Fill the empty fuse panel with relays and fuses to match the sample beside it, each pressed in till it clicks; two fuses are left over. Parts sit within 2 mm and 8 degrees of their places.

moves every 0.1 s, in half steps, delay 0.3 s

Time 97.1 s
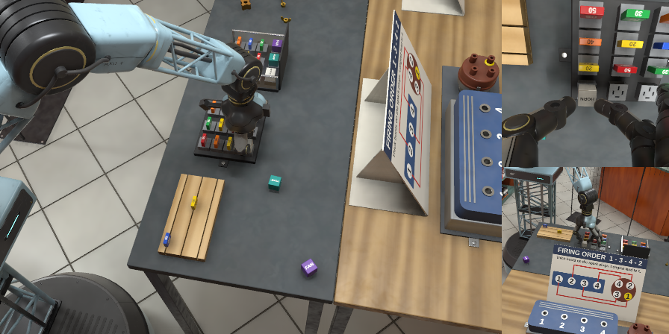C559 R484774437502600503520497598024t500475675i530604673m500522677r470595675e422625378

R552530423499508501500i500510492r500513491
R532538451497506500500i500507495r500512491
R515536478i500505496m500501500
R504524493i500505496r500506495
Ri500506495
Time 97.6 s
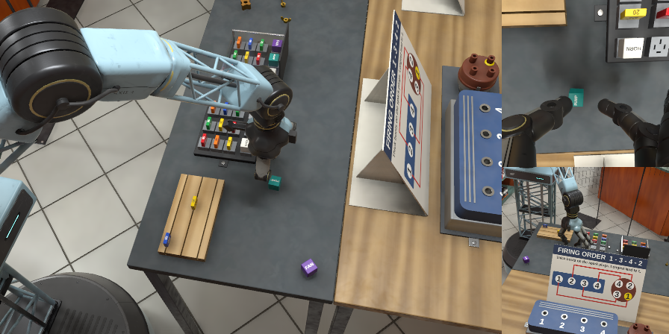C559 R498773416500600502528498596036t500469676i530616665m500528678r470615665e428626365

Ri500505495
Rr500501499
Ri500503497
R500508500i500503497
R500518500500498500500i500503497
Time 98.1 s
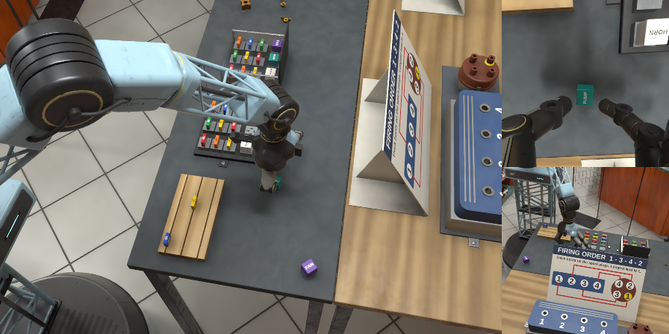C559 R500778413501600501529499596037t500469676i530622659m500529678r470624657e430629365

R500528500i500503497
R500530500i500503497
R499524499i500503497
R500514500
R499506499i500503497
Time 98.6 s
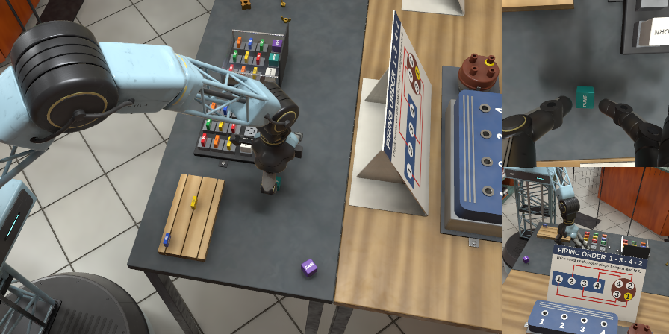C559 R501781413500600501528499596037t500469676i530620661m500529678r470624657e432631366

Ri500506494
hold
Rt500501500i500507494m500499500
Rt500505500m500496500
Rt500508500m500492500
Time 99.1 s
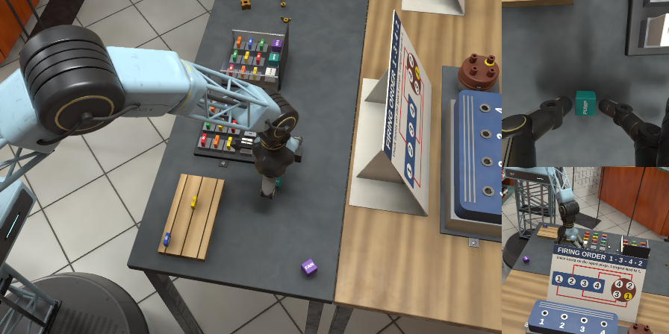C559 R500785413501600501528499596037t500469676i530618663m500529678r470624657e433633366

Rt500510500m500490500
Rt500502499i500501499m500496499r500500501
Rt500509497i500497502m500486495r500496504
Rt500517493i500494505m500473488r500493506
R500500500t500522491i500491507m500468485r500493506
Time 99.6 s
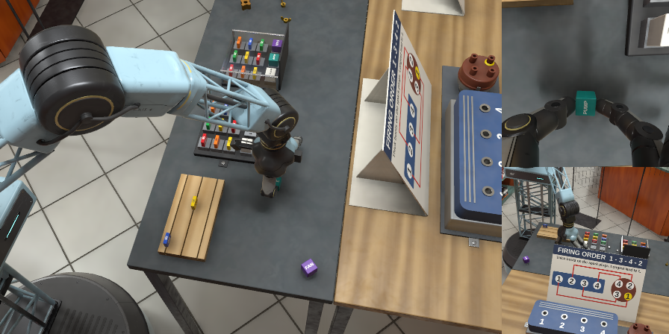C559 R500785413501600501528499596025t500475676i530624658m500524678r470624657e433633366

Ri500493505r500492506
Rt500522491i500495504m500468485r500492506
Rt500521492i500498501r500492506
Rr500492505
Ri500501499r500492505
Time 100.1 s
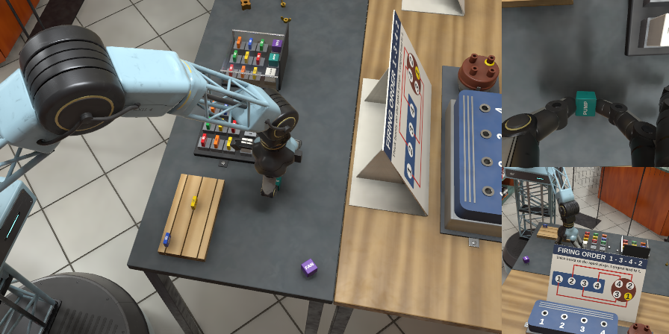C559 R500785413501600501528499596022t500477675i530609669m500522677r470616664e433633367

R500496500r500492505
R500482500i500504497r500492505
R499462501500496500500
R495438514500482500500
R488424530501464501500
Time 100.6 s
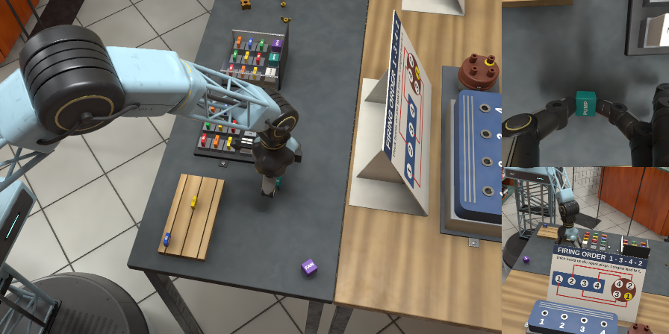C559 R500785413501600501528499596021t500477675i530604673m500522677r470605671e433633366

R482436549501444501500
R478456562500428500500
R474476569500420500500
R474488566500418500500
R476496562501420501500
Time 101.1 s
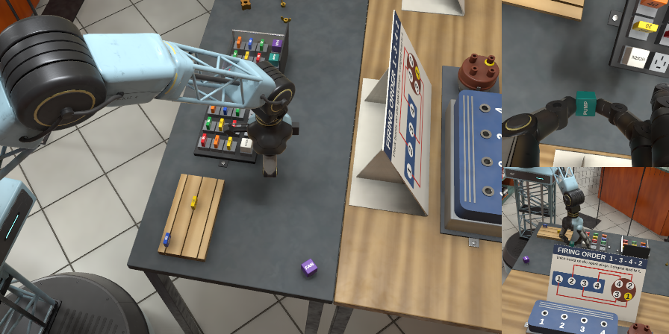C559 R497769421500600502497498600021t500477675i530602674m500522677r470599675e429626363

R477500563501420501500
R477504566501420501500
R474508566500422500500
R476520567501426499500
R474530566503432500500
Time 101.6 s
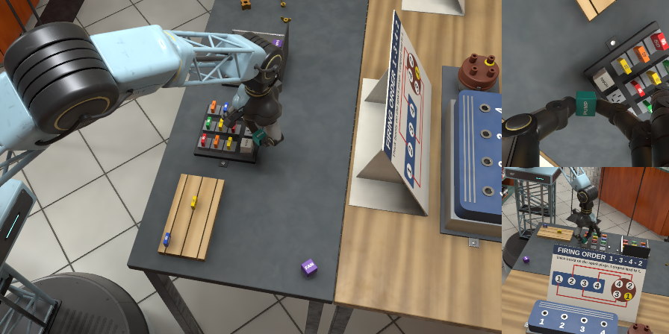C559 R491767438498600502430498572021t500477675i530602674m500522677r470599675e431629364

R483538545501452501500
R491536522500472500500
R497522506501488499500
hold
hold
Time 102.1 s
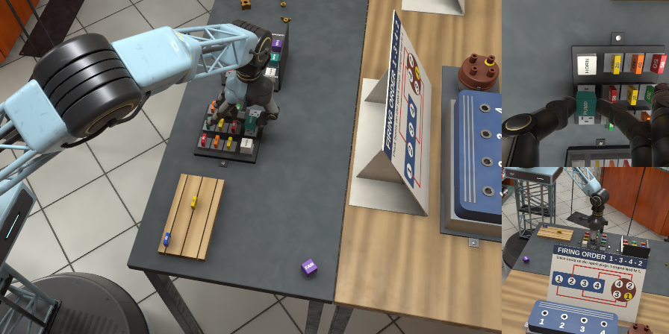C559 R486774453497600501403497523021t500477675i530602674m500522677r470599675e436640370

hold
R500500500
R499504499
R497506500
R497510500
R500510500
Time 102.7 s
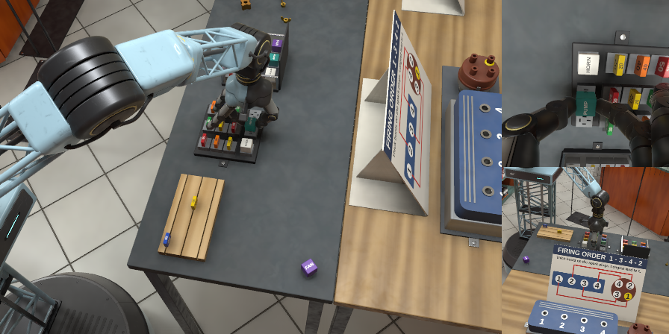C559 R485776453498600501402497519021t500477675i530602674m500522677r470599675e436642371

R500512500
R500510500
R499512499
R499514499
R500516500
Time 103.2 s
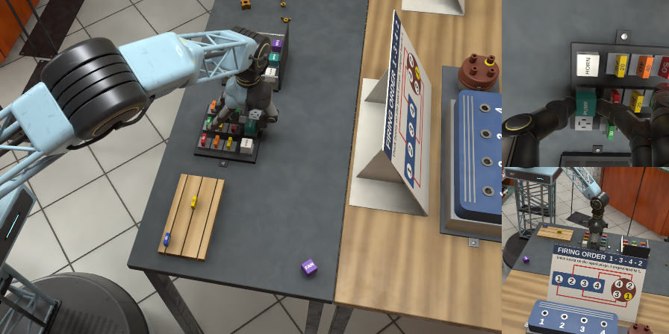C559 R485778454498600501402497519021t500477675i530602674m500522677r470599675e437643371

R500518500
R499520499
R499522499
R499518499
hold
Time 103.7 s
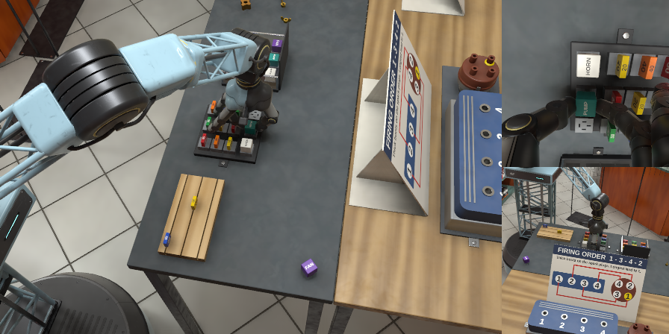C559 R485780454498600502402498520021t500477675i530602674m500522677r470599675e437644372

hold
R499508499
R500502500t500516494i500505497m500475490
R500500500t500505498i500502499m500491497
R501496499t500499500i500501500m500499500
R501482499m500501500
R504466490500502500500i500499501
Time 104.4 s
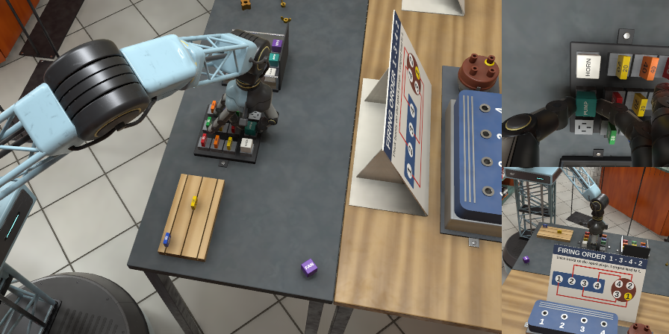C559 R485780454498600501402497520022t500477675i530603674m500522677r470599675e437644372

R513454466500506500500t500499499i500499501
R522454435500512500500t500498500i500503498m500500499r500505497
R529466413500516500500t500494500i500509494m500504500r500514492
R533480400500520500500t500494501i500512492m500505501r500519488
R535492394500522500500i500516488r500518487
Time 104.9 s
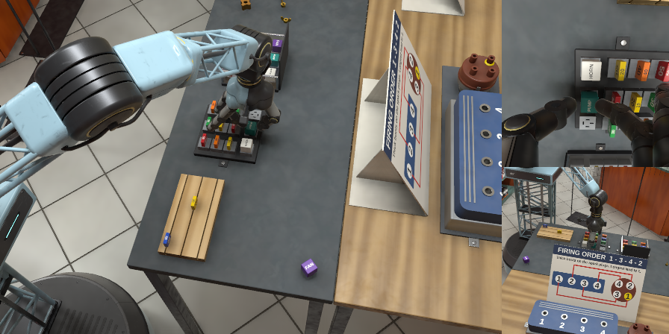C559 R486775451498600501402498521025t500476675i530603673m500524677r470599675e436640369

R537496392499526501500t500497501i500512490m500503501r500512490
R534498393499528501500t500498501i500509492r500508493
R535500394500528500500i500509492r500505496
R535500394500528500500i500507494r500505496
R535498394499530501500i500507494r500505496
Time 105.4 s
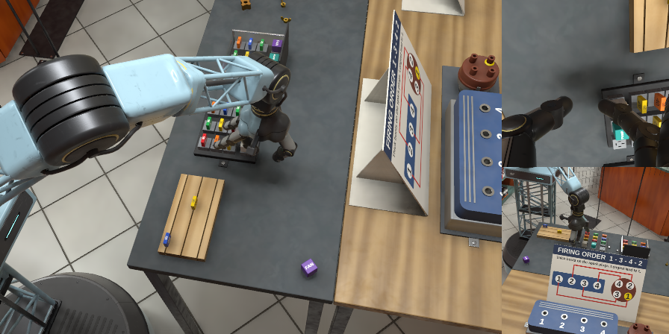C559 R496769423498600502409498542036t500470675i530617664m500529678r470618663e436632353

R537500392499530501500
R537500392499530499500i500504496r500502498
R535500391499528499500i500502498
R534500393500526500500
R535504394500524500500i500503497
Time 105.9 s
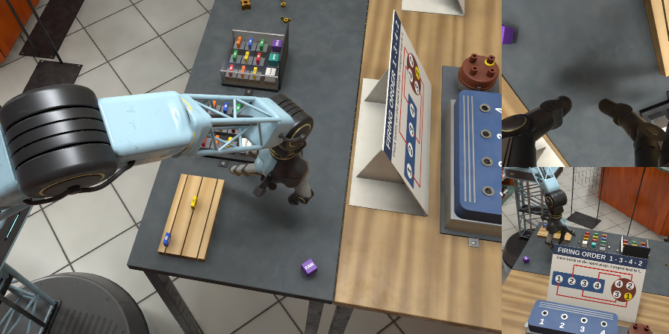C559 R506769395498600502423497564037t500469676i530623658m500529678r470624657e435628338

R536510397499524501500
R532518404497520500500
R529528415499516499500
R519534444500510500500i500504496
R510534468500506500500
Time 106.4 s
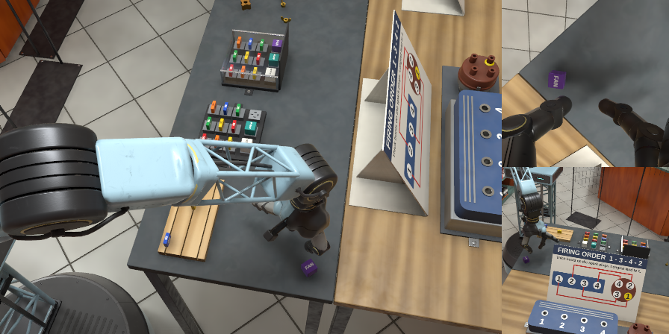C559 R515771367499600502440498580037t500469676i530622659m500529678r470625657e436628325

R504520490
R500506497499502499500
hold
hold
R501508501
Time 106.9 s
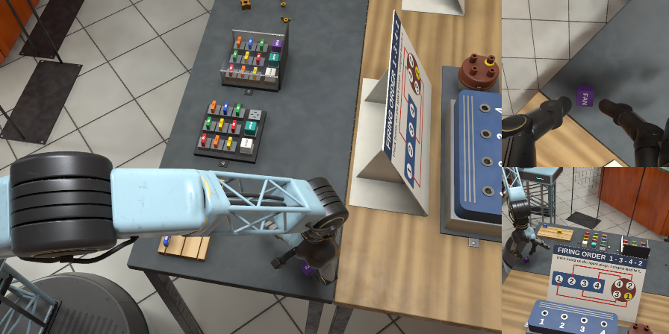C559 R519778356499600502446498584037t500469676i530622659m500529678r470625657e438634319

R501518501
R501528501
R500530500
R500524500
R501516499
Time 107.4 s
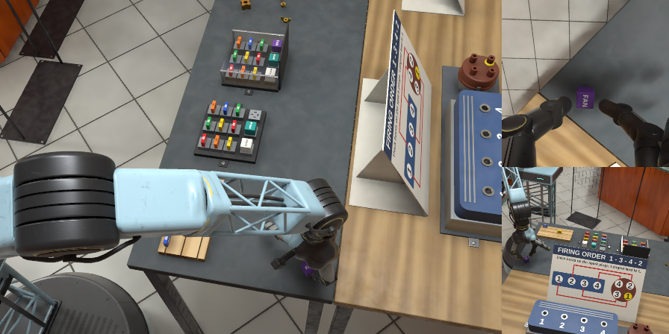C559 R519780356499600501446498584037t500469676i530622659m500529678r470625657e439635320

R501506499
hold
R499498499500502500500t500502500i500503498m500498500
Rt500506500m500495500
R500500500t500509500m500491500
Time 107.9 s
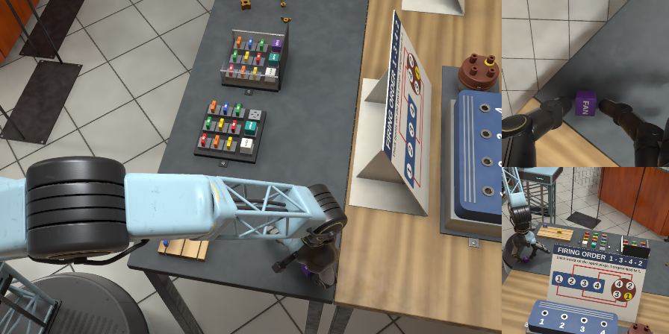C559 R519785356499600501446498584037t500469676i530622659m500529678r470625657e441638320

Rt500504500m500493500
Rt500506498i500499501m500491497r500498502
Rt500514495i500493506m500479492r500494505
Rt500522491m500469485r500493506
Rt500522491i500492506m500468485r500493506
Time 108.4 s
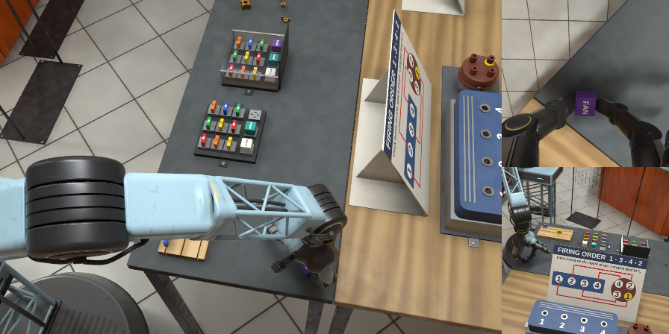C559 R519785356499600501447498585025t500474676i530624657m500523679r470625657e441638321

Rt500522491i500492506m500467485r500492506
Ri500492506r500492506
Ri500492505r500492506
Ri500492505r500492505
Ri500492505r500492505
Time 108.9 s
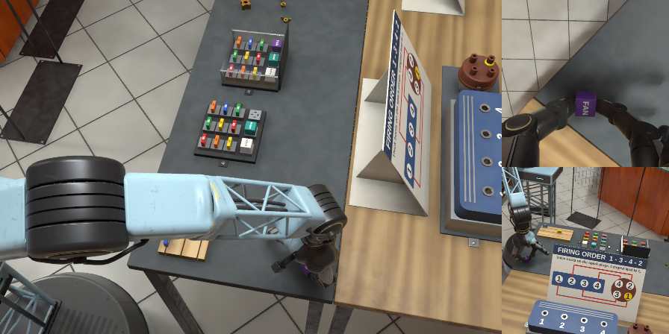C559 R519785356499600501447498585021t500477675i530615664m500521677r470617664e441638321

R500496500i500492505r500496503
R500484500i500492505r500495503
R499466501
R495444514500506500500i500496502r500501499
R490430532500514500500
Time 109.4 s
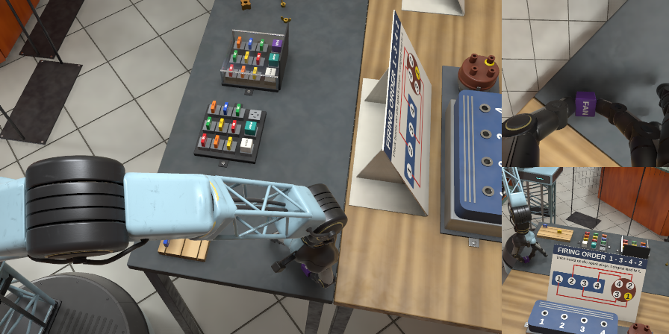C559 R519784356499600501447498585021t500477675i530602673m500521677r470606671e441638321

R483434560500528500500
R476450582500540500500
R473472600501550501500
R472484604501556501500i500499500
R469492605499560501500e484486594
